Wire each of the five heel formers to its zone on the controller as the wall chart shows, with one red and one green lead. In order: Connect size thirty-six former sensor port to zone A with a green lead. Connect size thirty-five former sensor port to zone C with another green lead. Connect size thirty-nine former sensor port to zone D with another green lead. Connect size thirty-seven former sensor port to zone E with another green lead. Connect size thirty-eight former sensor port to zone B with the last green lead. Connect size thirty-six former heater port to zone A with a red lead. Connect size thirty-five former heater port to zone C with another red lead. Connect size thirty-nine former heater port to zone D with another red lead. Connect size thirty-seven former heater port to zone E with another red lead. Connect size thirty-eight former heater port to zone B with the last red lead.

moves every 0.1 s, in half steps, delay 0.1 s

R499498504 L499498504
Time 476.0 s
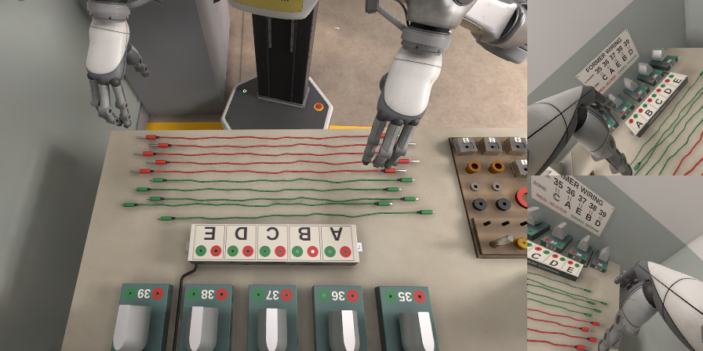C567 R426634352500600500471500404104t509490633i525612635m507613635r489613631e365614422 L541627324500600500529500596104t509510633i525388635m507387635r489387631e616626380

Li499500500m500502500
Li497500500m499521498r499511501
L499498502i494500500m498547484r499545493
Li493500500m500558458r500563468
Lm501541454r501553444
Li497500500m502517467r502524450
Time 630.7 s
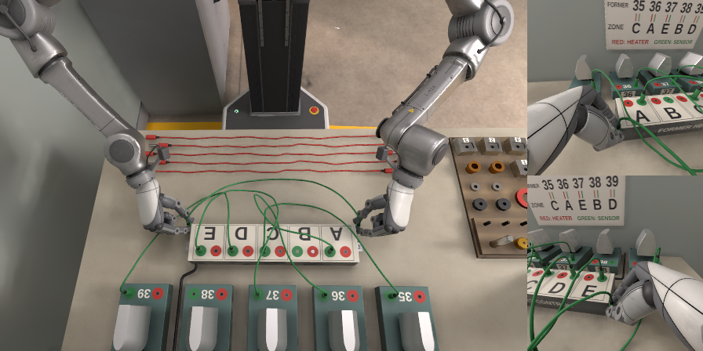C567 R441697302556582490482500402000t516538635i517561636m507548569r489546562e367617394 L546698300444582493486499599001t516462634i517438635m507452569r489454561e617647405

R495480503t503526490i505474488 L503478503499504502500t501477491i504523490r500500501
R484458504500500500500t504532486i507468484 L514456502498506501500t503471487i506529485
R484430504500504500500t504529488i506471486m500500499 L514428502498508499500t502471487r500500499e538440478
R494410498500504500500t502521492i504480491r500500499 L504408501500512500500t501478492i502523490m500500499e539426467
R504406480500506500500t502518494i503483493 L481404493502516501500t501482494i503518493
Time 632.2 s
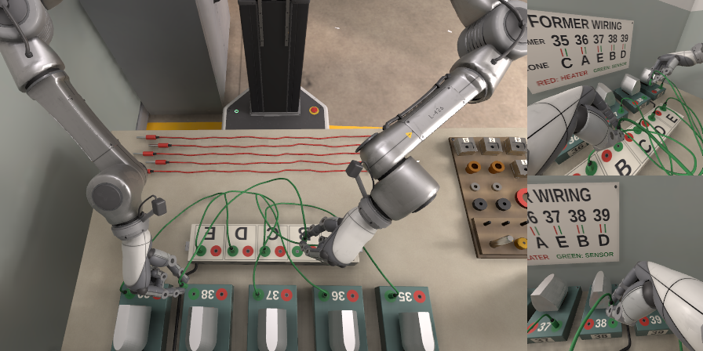C567 R446678263554582480465501406000t517539635i518560636m507549568r489547560e387601369 L509675285447582522539500592000t517461634i518440635m507452568r489454560e598622369

R501554496t504532486 L493550496500502500500t504470487
R501544502498502499500t504529488i505471486 L499542502t504470487
R501534504t503521492i504479491m500500499 L501532502t504470487
R501518504t502516495i502484494 L501516502t503471488i504524489
Lt502479492i502517493
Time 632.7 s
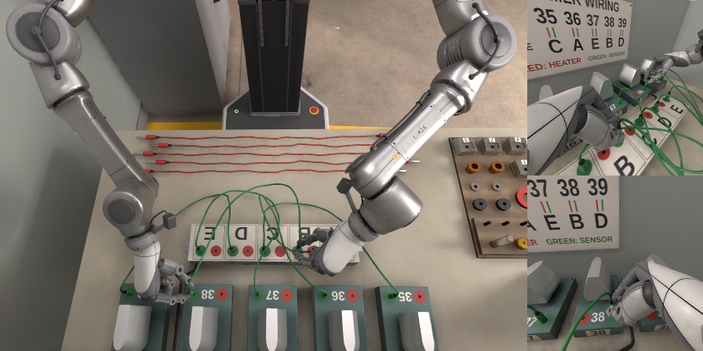C567 R446689262554582479464500407000t517538635i517561636m507549567r489547560e391612370 L508686284447582523539500592000t517461634i518440635m507452568r489454560e593626369

Lt502484495i502512496
Lt501484495
Lt501484495
Lt502484495
Lt501484495i501514495
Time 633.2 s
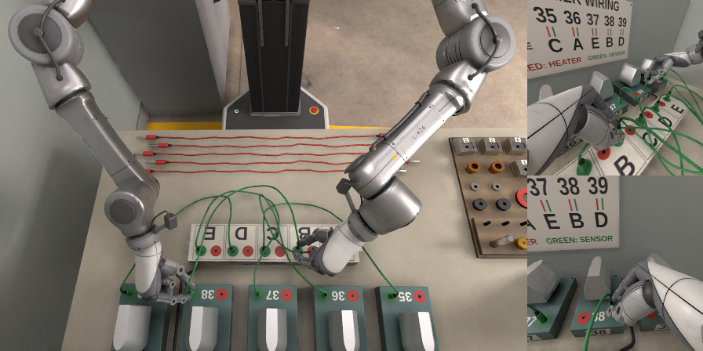C567 R446689262554582479464500407000t516538635i517560636m507549567r489547560e391612370 L508686284447582523539500592000t517461634i518438636m507452567r489454560e593627369

Lt501484495
L499498504t502484495
Lt502484495
Lt502484495
R499500502 L501498502t502484495
R499502502502500501500 L501500502499500502500t502484495
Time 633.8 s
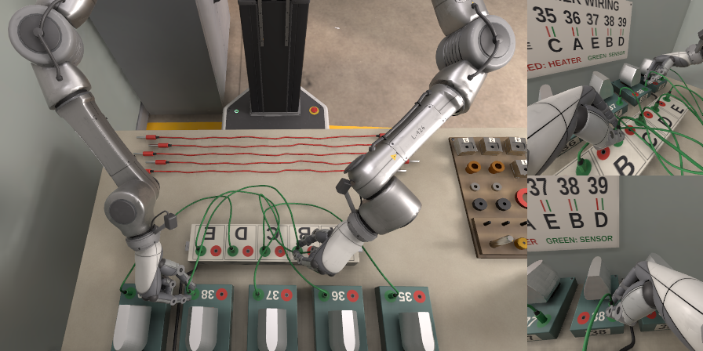C567 R446689262554582479464500407000t516538635i517560636m507549567r489547560e391613370 L508686284447582523539500592000t517461635i517438636m507452567r489454560e593627369

R499502502 L501504504t502484495
R499502502 L501506504499500502500t502484495i503515495
R499506502 L501506504t502484495
R499506502 L501506504t502484494
R501506504 L501506502t502484494
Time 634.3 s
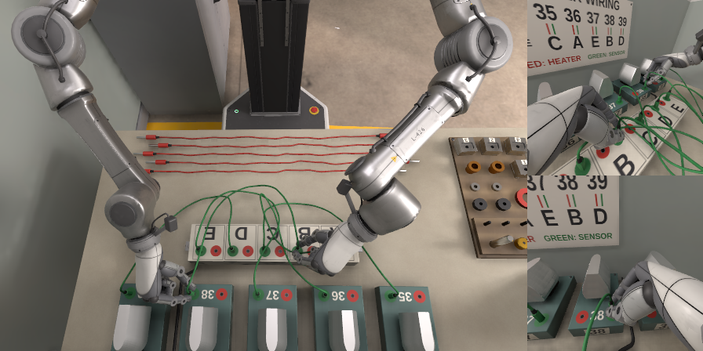C567 R446691262554582480464501407000t516538635i517560636m507549567r489547560e393613369 L508688284446581523539500592000t517461635i518438636m507452567r489454560e593628369

R501506504 L501506502t502483494
R501506502 L499506502t502484495
R501506502 L499508504t502484495
R501508502t503519493i503483493m500500501 L499508504t502481493i502519492
R501510502t504522492i504480492 L499510502t503478492i503522491
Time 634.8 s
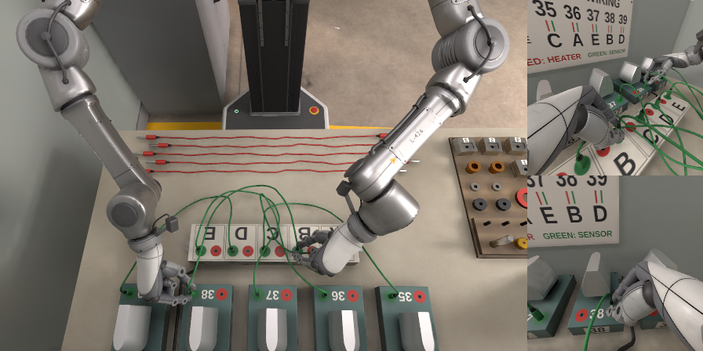C567 R446692262554582480464501407000t516538635i517560636m507549567r489547560e393615370 L508689284446581523539501592000t517460635i518438636m507452567r489454560e592629369

R501510502t504525491i505477490 L499510502500500500500t503475490i504525489
R499510502t504527489i504474488 L499512502t503472488i503527487
R499512502t504529488i504471486 L499512502t504469486i501529485
R499516504t505532486i507468484 L499514504t504468485i505531484
R499516504t505532486 L499512504t504468485
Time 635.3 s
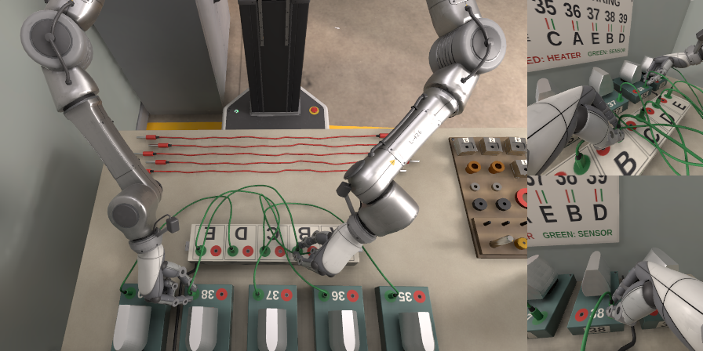C567 R446693262554582479464500407000t517539635i517560636m507549568r489547560e394616370 L508691284446581522539501592000t517460634i517439636m507452567r489454560e591630369

Rt505532486 Lt504468485
Rt505532486 Lt504468486
Rt505532486 Lt504468486
Rt504530487i506470485 Lt504468486
R501510504t502515495i503485494 Lt504468485
R501502502t500499500i500499500 Lt504468485
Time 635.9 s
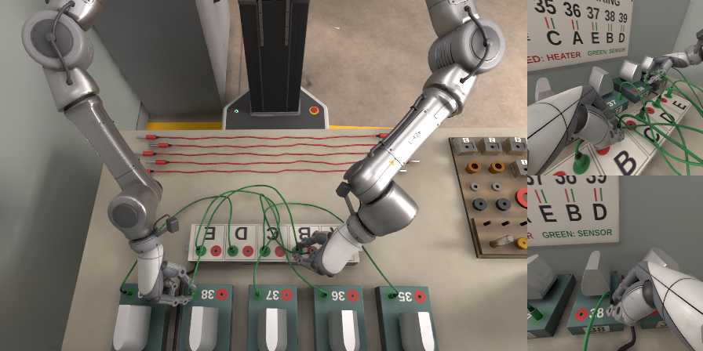C567 R446693262554582479464500407000t517539635i518561636m507549568r489547560e394616370 L508691284446581522539501592000t517460635i518439636m507452567r489454560e591630369

R499496502i499500500 Lt504468485
R501494502502500501500i499500500e505484491 Lt504468485
R501490502t500500499i500500499e505482491 Lt504467485
R503486503t500499499i500501499e501486496 Lt504467485
R503484505t499496499i499505499m500500501r500499501e502490494 Lt504467485
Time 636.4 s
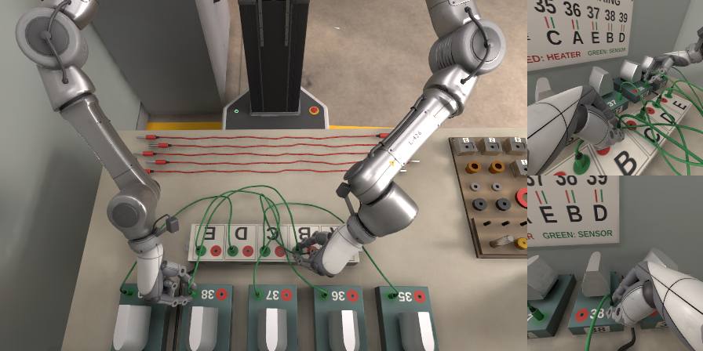C567 R446691262554582480464501407004t516536634i517563636m507549568r489547560e393613369 L508691284446581522539501592000t517460635i518439635m507452567r489454560e591630369

R501486502t499494500i499507499m500498504r500498505e504490495 Lt504467485
R501492502t499497500m500497506r500497507e506494495 Lt504467485
Rt500500501i500502500m499500506r500497507 Lt504467485
Rt500502500m500500504r500499506 Lt504467485
Rr500500504 Lt504467485
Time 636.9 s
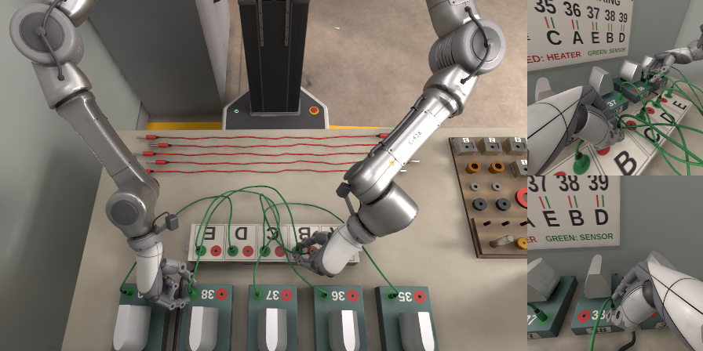C567 R447690263554582480464501407010t516532635i516569635m507547574r489543568e393611369 L508691284446581522539501592000t517460635i518439635m507452567r489454560e591630369

Rt500502500i499500500m500500505r500501503 Lt504467485
R499498502t501504500i500497500 Lt504467485
R498496501t501505500i500496500r500500501 Lt504467485
Rt501505500i501495500 Lt504467485
Rt501504500i501495500 Lt504467485
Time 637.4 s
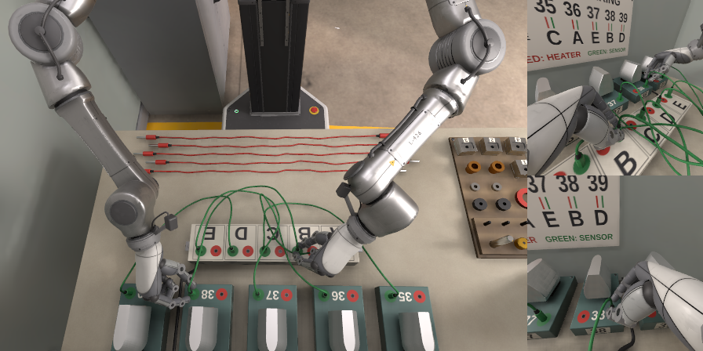C567 R446689262554582480464501407002t516538634i517565635m507547580r489544572e392611369 L508691284446581522539501592000t517460635i518439635m507452567r489454560e591630369

Rt501504500i501495500 Lt504467485
Rt501504500i500495500 Lt504467485
R500500500t500502500i500495500 Lt504467485
R501502498t500503499i500497499 Lt504467485
R501506498t501508497i501493497m500500498r500500498 Lt504468485
